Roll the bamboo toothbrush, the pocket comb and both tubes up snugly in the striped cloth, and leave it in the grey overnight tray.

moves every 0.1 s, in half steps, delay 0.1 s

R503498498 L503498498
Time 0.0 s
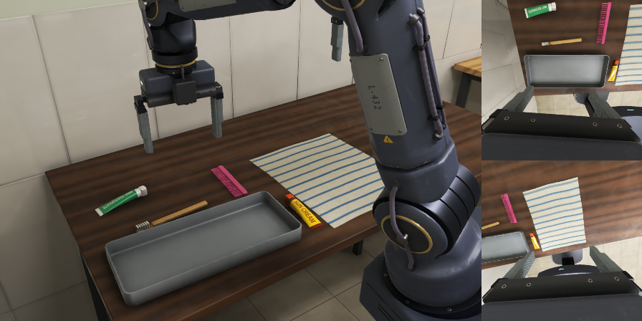C531 R561575477500600500592500539110e621517426 L474592418500600500592500539110e530515366

B503504506
B509514518
B513523529
B514524531
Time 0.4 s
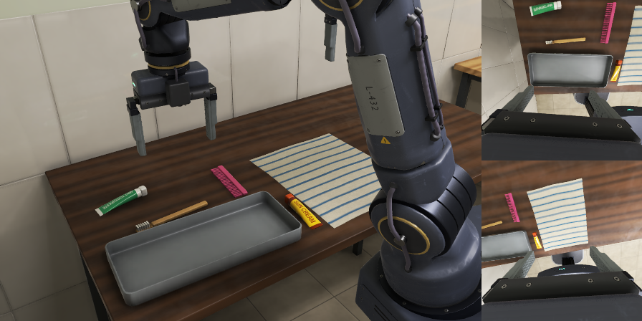C531 R555575476500600500591500542110e617517427 L470592414500600500591500543110e528515365

R496500498 B508514518
hold
hold
hold
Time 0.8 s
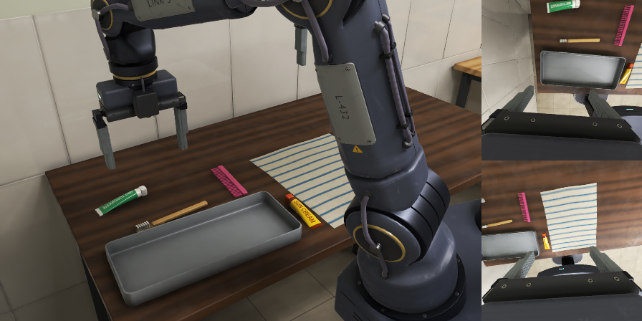C531 R543575474500600500589500546110e607517427 L461592408500600500588500547110e521515360

L496502500
hold
hold
hold
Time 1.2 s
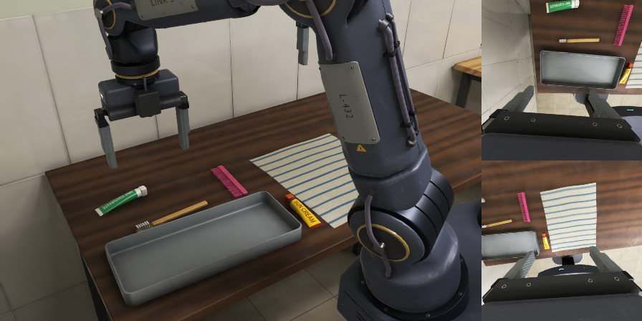C531 R543575474500600500589500547110e607517428 L461592408500600500589500547110e521515360

hold
hold
L490518519500516500460
L476538543500534500460
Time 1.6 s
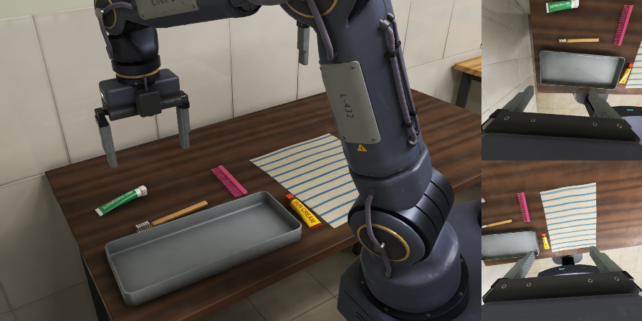C531 R544575473500600500589500546110e607517428 L461593408500600500589500545110e521515360

L465556564500550500460
L461564573501558502500
L459568577501560502460
L458566575501560502461
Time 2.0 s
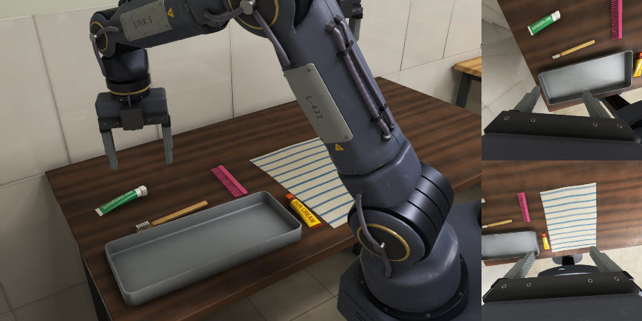C531 R543575474500600500589500546110e607517428 L453605423501600500600500509077e510520371

L458568575501560502500
L457570578501562502500
L458568575501560502500
L459566577501560502500
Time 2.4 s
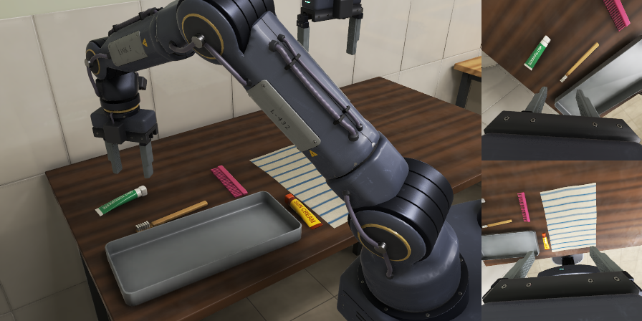C531 R543575474500600500589500546110e607517427 L444620439500600500594499465050e496532385

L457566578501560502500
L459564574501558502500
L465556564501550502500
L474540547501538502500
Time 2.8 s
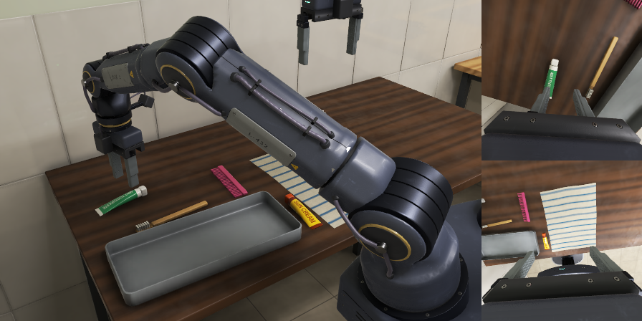C531 R543575474500600500589500546110e607517427 L435635455500600500570499429046e486550398

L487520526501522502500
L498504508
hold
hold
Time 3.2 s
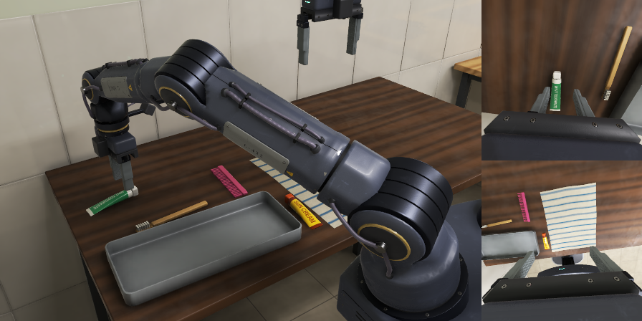C531 R543575474500600500589500546110e607517427 L432639460500600500560500420046e483559405

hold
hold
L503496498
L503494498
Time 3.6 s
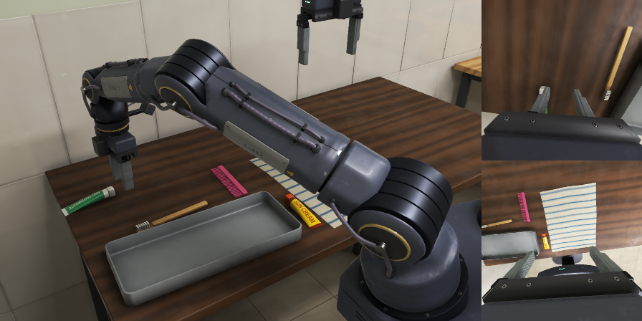C531 R543575474500600500589500546110e607517427 L432639460500600500560500420046e483559405

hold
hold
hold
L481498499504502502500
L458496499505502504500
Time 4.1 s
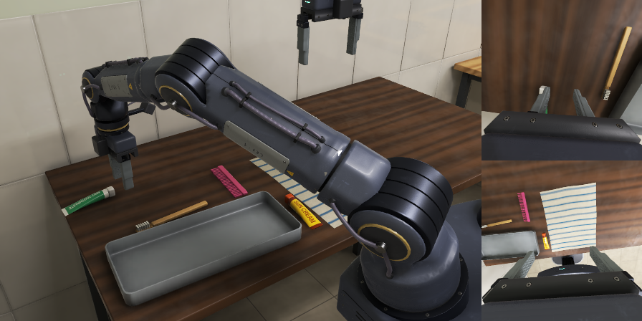C531 R543575474500600500589500546110e607517427 L432639460500600500560500420046e483558404

L439496498505502509500
L431496500506504510500
L436496502506504510500
L455496502504502507500
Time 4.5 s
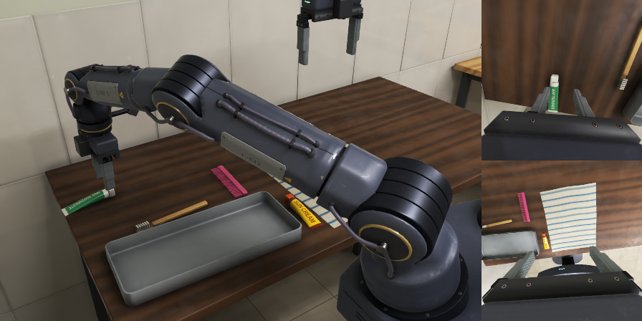C531 R543575474500600500589500546110e607517427 L419638460495600504558506419046e481567406

L479496500503502505500
hold
hold
L502498499
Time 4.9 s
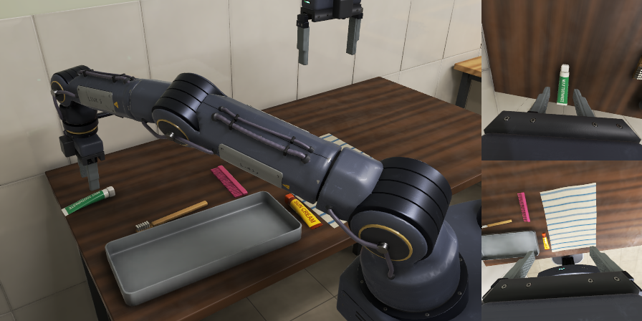C531 R543575474500600500589500546110e607517427 L413638461491599506556510418046e480573408

hold
hold
hold
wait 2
L506498499
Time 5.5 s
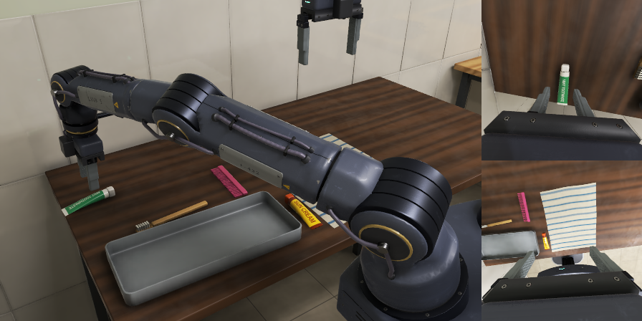C531 R543575474500600500589500546110e607517427 L413638461491599506557510418046e480573409

hold
hold
hold
L502516499500498500500
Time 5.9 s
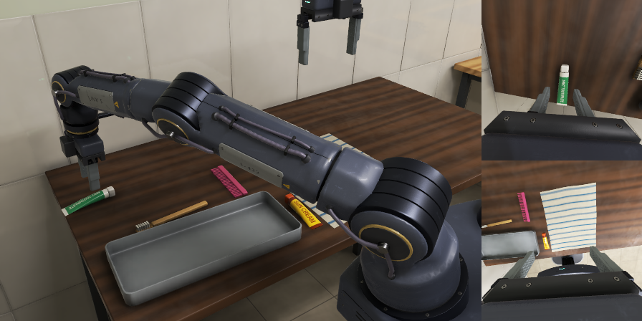C531 R543575474500600500589500546110e607517427 L413638461491599506557510418046e480572408

L502534499
L503542498
L503540498
L503534498500498500500
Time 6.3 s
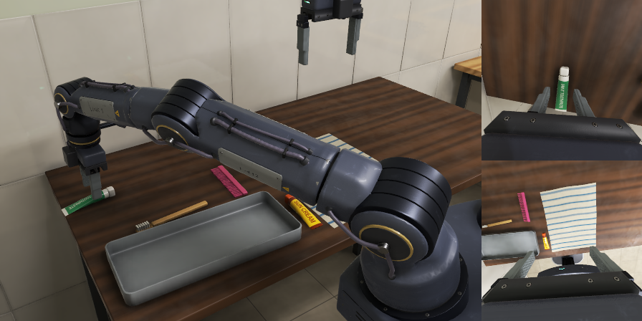C531 R543575474500600500589500546110e607517427 L413646461491599506557510419046e479575409

L503528498
L502514499
hold
hold
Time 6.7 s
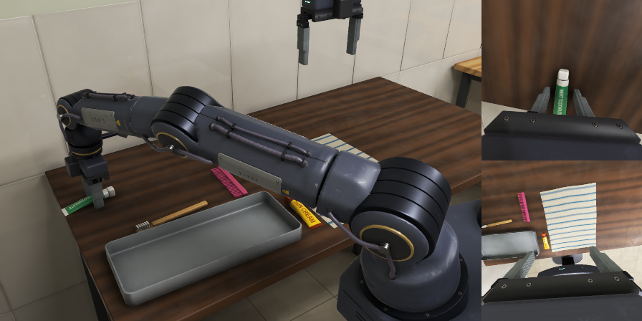C531 R543575474500600500589500546110e607517427 L413651461492599506558510419046e479578409

hold
R525518511
R547538526
R565552537
R575560542
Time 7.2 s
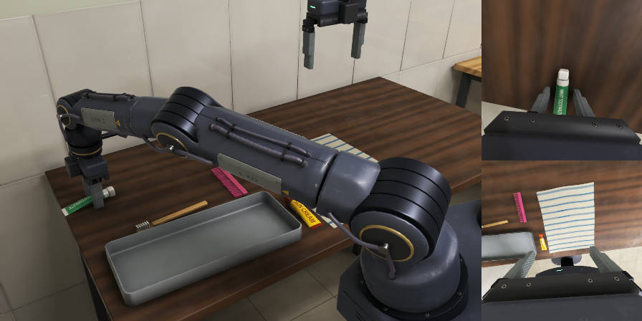C531 R548579476500600500589500547110e610516428 L413651461492599506558510419046e479578409

R581564546
R579566545
R580566547
R580564547
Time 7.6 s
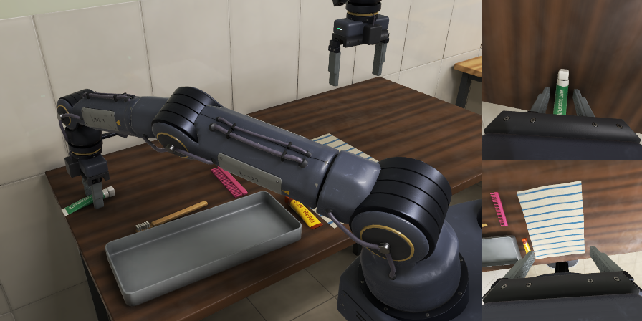C531 R564593486500600500588500547110e618514432 L413651461492599506558510419046e479578409

R581566546e510504526
R579564545e504506528
R579564545
R581566546
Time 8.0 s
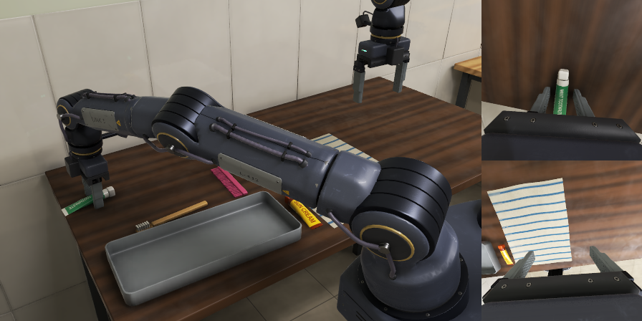C531 R580607496500600500589500547110e621514438 L413651461492599506558510419046e479578409

R579564545
R577564546
R579564545
R578564543
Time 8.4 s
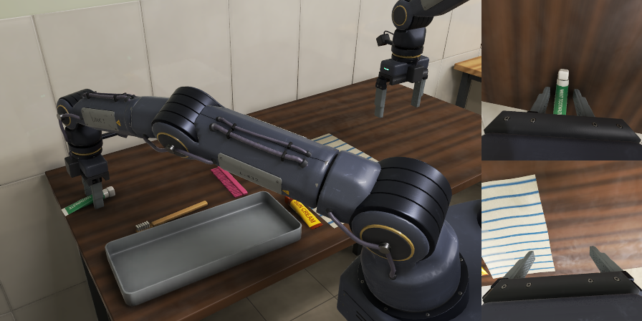C531 R597622505500600500588500547110e623517447 L413651461492599506558510419046e479578409

R565554537
R548540528
R527520515
hold
